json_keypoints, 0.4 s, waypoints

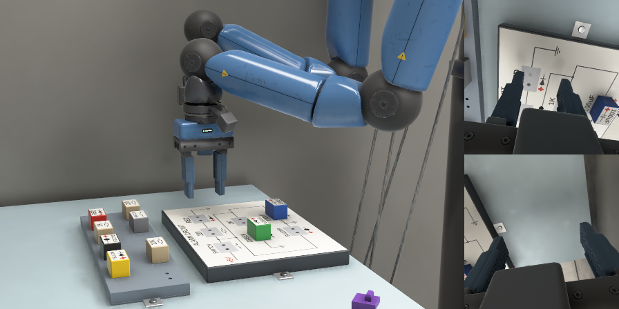R 393 -190 919, 5 0 -100, 0 -100 0, 94. L 416 -25 873, -1 0 -100, -100 -9 1, 45. Camera 632 1140 1197, -22 -95 -22, -97 22 0
{"right": {"points": [387.4, -190.6, 1038.7, 392.9, -133.1, 919.0, 393.0, -247.1, 918.6]}, "left": {"points": [416.5, -25.1, 992.9, 383.5, -28.2, 873.1, 447.9, -22.3, 872.6]}}

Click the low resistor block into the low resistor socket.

{"right": {"points": [387.2, -190.5, 1038.7, 392.6, -133.0, 919.1, 392.7, -247.0, 918.6]}, "left": {"points": [542.2, -64.4, 985.8, 509.9, -67.5, 865.8, 574.3, -61.5, 865.7]}}
